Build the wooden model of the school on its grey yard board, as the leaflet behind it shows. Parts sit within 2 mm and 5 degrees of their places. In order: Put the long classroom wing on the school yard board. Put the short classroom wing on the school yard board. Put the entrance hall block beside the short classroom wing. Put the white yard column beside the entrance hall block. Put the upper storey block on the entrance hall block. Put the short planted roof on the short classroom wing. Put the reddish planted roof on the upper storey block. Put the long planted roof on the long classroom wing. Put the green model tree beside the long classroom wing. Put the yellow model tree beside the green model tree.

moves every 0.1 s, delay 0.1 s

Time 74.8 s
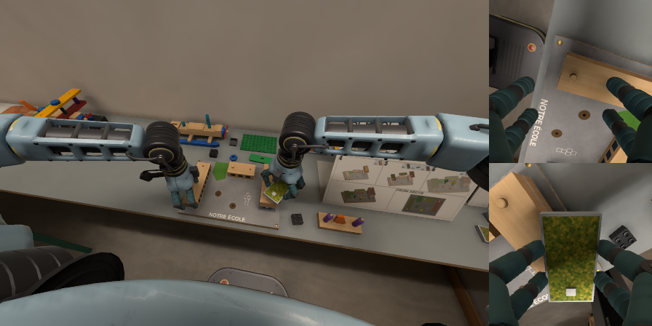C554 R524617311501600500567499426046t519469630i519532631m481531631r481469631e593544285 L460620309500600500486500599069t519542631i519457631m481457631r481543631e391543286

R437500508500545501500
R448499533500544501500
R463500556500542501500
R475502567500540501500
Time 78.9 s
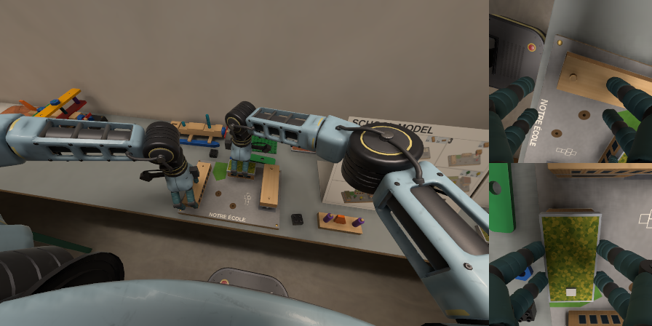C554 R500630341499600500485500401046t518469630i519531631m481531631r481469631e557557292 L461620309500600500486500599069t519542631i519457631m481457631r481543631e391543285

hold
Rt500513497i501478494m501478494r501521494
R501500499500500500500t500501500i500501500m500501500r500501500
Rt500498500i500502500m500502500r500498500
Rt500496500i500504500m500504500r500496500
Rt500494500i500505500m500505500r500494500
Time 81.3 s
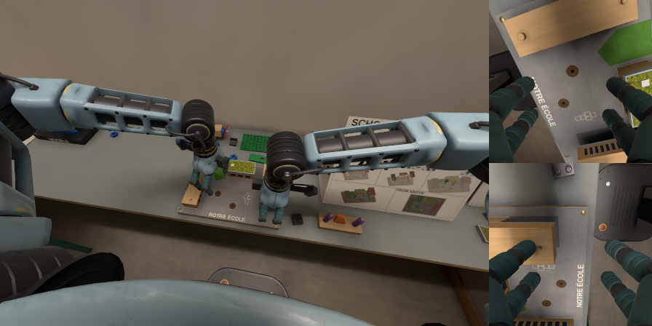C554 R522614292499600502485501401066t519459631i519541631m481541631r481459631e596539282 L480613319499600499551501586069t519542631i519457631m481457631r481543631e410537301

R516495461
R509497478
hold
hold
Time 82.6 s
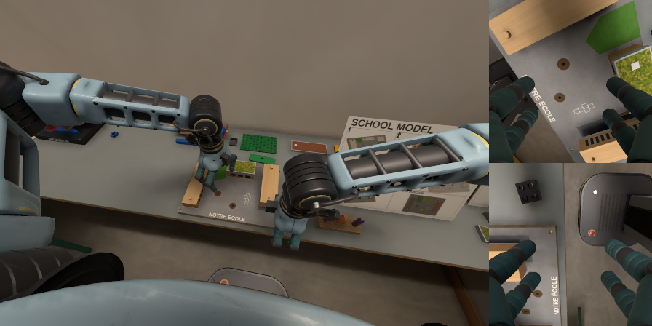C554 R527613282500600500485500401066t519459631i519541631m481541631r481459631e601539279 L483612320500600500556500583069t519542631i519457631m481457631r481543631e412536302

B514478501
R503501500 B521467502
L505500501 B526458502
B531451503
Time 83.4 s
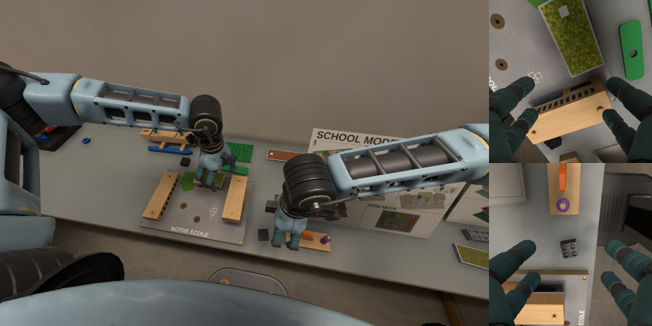C554 R527613282500600500485500401066t519459631i519541631m481541631r481459631e603539280 L482613320500600500556500583069t519542631i519457631m481457631r481543631e414537303

B527458502
B522467502
B515477501
B507488501
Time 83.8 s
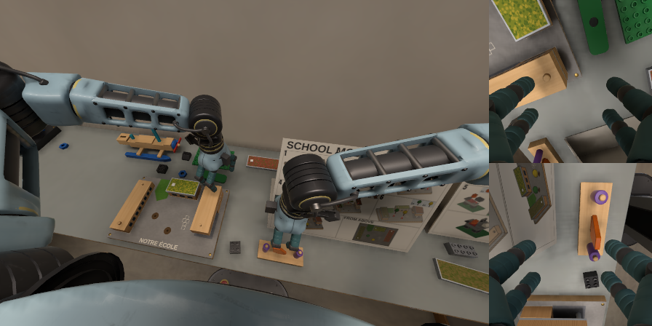C554 R526613282499600500485500401066t519459631i519541631m481541631r481459631e600538279 L482612320500600500556500583069t519542631i519457631m481457631r481543631e411536302

hold
hold
hold
hold
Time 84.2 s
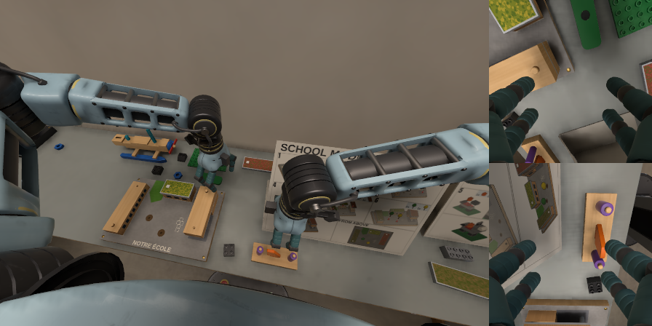C554 R527613282500600500485500401066t519459631i519541631m481541631r481459631e601539279 L483612320500600500556500583069t519542631i519457631m481457631r481543631e412536302

hold
hold
hold
hold
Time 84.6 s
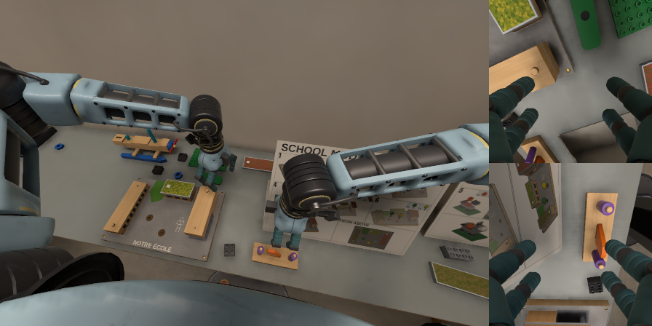C554 R527613282500600500485500401066t519459631i519541631m481541631r481459631e600539279 L482613320500600500556500583069t519542631i519457631m481457631r481543631e411536302

hold
hold
L506501504500499500500
L513502510500497500500
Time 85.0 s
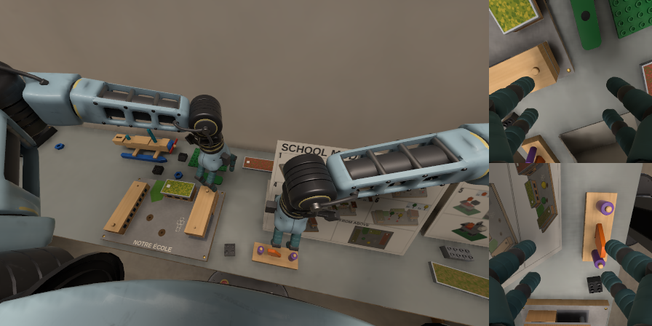C554 R527613282500600500485500401066t519459631i519541631m481541631r481459631e601539279 L483613320500600500556500583069t519542631i519457631m481457631r481543631e412537302

L526505521500494500500
L538508531500490500500
L549511539500486500500
L555512545501483500500
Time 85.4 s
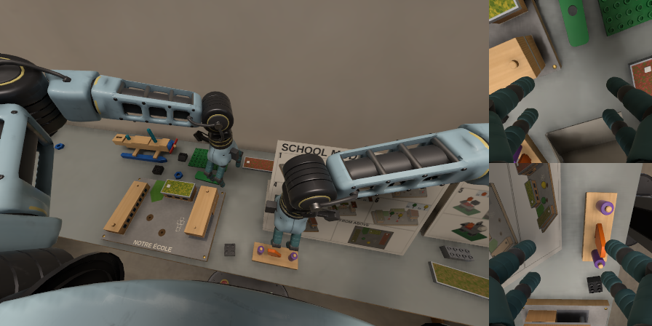C554 R527613282500600500485500401066t519459631i519541631m481541631r481459631e601539279 L491614328500600499549501587069t519542631i519457631m481457631r481543631e424538308

L558513547501481499500
L558514547502481499500
L554519543502482499500
L547524538502485499500
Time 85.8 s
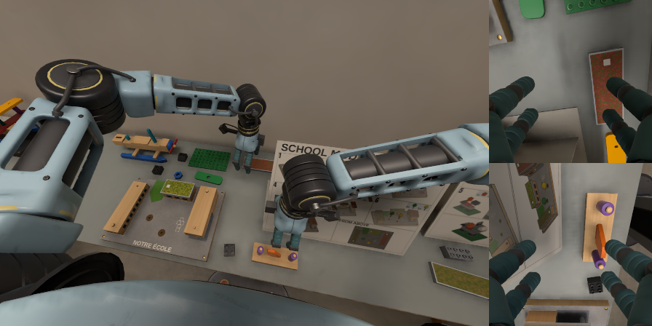C554 R527613282500600500485500401066t519459631i519541631m481541631r481459631e600539279 L509619343499600499530501595069t519542631i519457631m481457631r481543631e446545312

L533526526502489499500
L519523515502493499500
L508515506
hold
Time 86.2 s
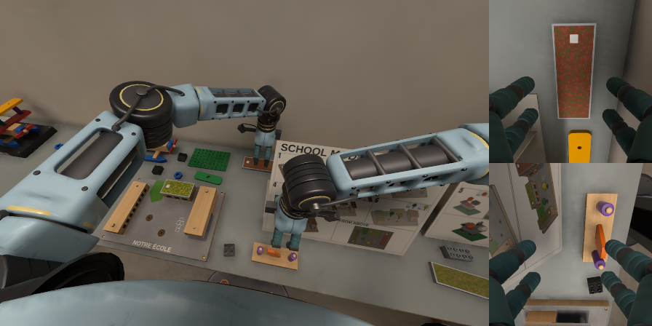C554 R526613282500600500485500401066t519459631i519541631m481541631r481459631e600538279 L520627352500600499518501598069t519542631i519457631m481457631r481543631e459552311

hold
hold
hold
L500500500500500500500
hold
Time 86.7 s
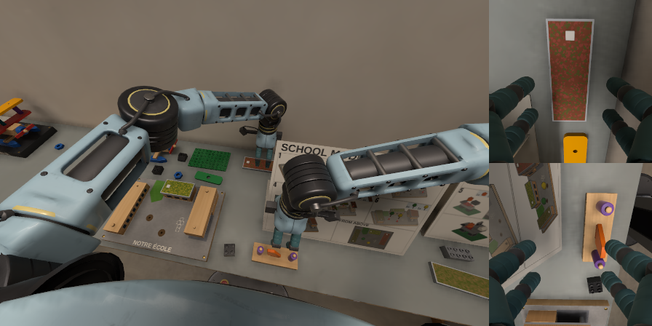C554 R527613282500600500485500401066t519459631i519541631m481541631r481459631e600539279 L521628352500600500518500598069t519542631i519457631m481457631r481543631e459552311

L499503499
L499508499
L498518499
L499530499
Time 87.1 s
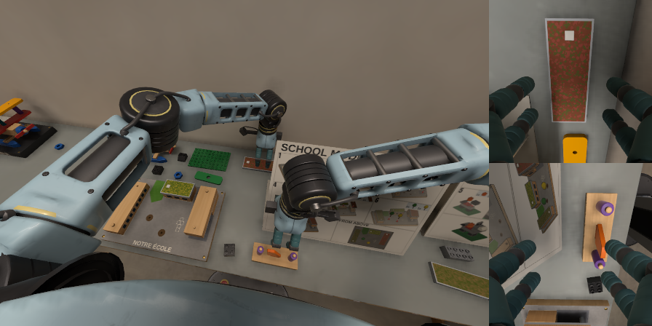C554 R527613282500600500485500401066t519459631i519541631m481541631r481459631e600539279 L521630353500600500518500598069t519542631i519457631m481457631r481543631e460554311

L499534499t500498500i500504500m500504500r500496500
L499530499t500493500i500511500m500511500r500488500
L499521499t500497500i500505500m500505500r500495500
Lt499500500i500499500m500499500r500501500
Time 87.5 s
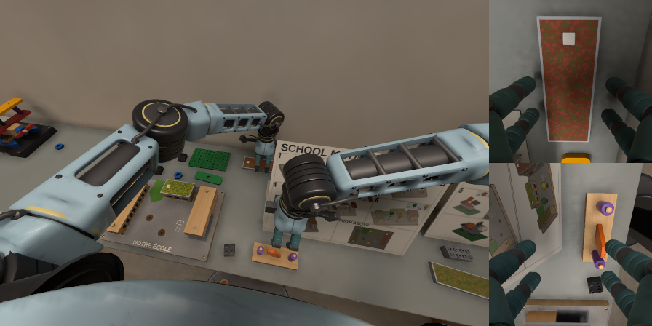C554 R527613282500600500485500401066t519459631i519541631m481541631r481459631e600539279 L520640353500600500518500598060t519539631i519463631m481462631r481537631e462560309

Lt500503500
Lt500502500
Lt500489500i500505500m500505500r500495500
Lt500489500i500511500m500510500r500489500
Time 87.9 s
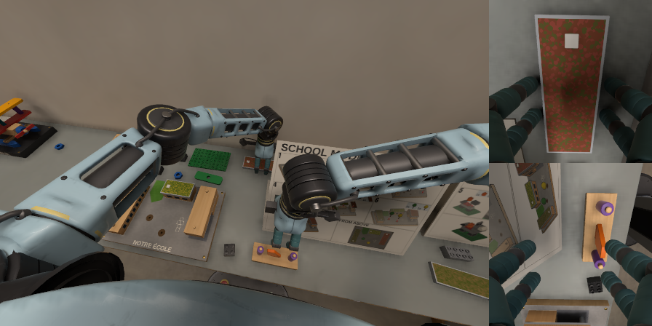C554 R527613282500600500485500401066t519459631i519541631m481541631r481459631e600539279 L520642353500600500518500598064t519540631i519460631m481461631r481540631e463561309

Lt500495499i500509499m500510499r500490499
Lt500486497i500525495m500525495r500476495
Lt500476493i500538487m500539487r500464488
Lt500474492i500540485m500541485r500461485
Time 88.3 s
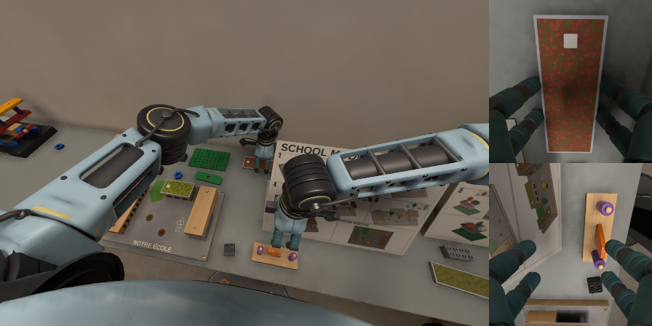C554 R527613282500600500485500401066t519459631i519541631m481541631r481459631e600539279 L520642353500600500518500598051t519533630i519466631m481466631r481533631e463561309

Lr500461485
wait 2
R505494498 L499495499
R512486498 L499489498
R523472499 L495478495
